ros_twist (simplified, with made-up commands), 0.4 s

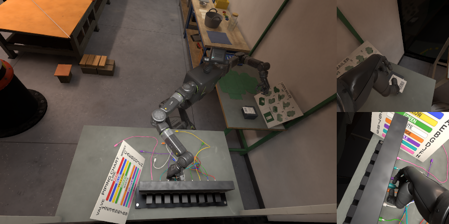R 415 -648 997, 52 6 -85, -65 -61 -44, 9, tips 18 30 106, 18 62 108, 7 45 63, -10 42 56, -22 42 51. L 373 367 1164, 7 -35 -93, -99 -17 -1, 14, tips 17 -27 106, 17 -68 108, 6 -44 74, -10 -41 66, -21 -39 60. Base. Camera 427 -941 2057, -34 47 -81, 66 74 15

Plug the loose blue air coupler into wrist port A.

right_twist: {linear: {x: -0.057, y: 0.022, z: 0.063}, angular: {x: -0.07, y: 0.06, z: 0.17}}
right_gripper: {position: 0.015}
right_thumb: {thumb_x: 0.001, thumb_y: 0.000, thumb_z: 0.000}
right_index: {index_x: -0.003, index_y: 0.004, index_z: 0.000}
right_middle: {middle_x: 0.000, middle_y: 0.000, middle_z: 0.019}
right_ring: {ring_x: 0.001, ring_y: -0.006, ring_z: 0.021}
right_little: {little_x: 0.002, little_y: -0.004, little_z: 0.016}
left_twist: {linear: {x: 0.000, y: 0.000, z: 0.000}, angular: {x: 0.00, y: 0.00, z: 0.00}}
left_gripper: {position: 0.014}
left_thumb: {thumb_x: 0.000, thumb_y: 0.000, thumb_z: 0.000}
left_index: {index_x: 0.000, index_y: 0.000, index_z: 0.000}
left_middle: {middle_x: 0.000, middle_y: 0.000, middle_z: 0.000}
left_ring: {ring_x: 0.000, ring_y: 0.000, ring_z: 0.000}
left_little: {little_x: 0.000, little_y: 0.000, little_z: 0.000}
cmd_vel: {linear: {x: 0.000, y: 0.000}, angular: {z: 0.000}}
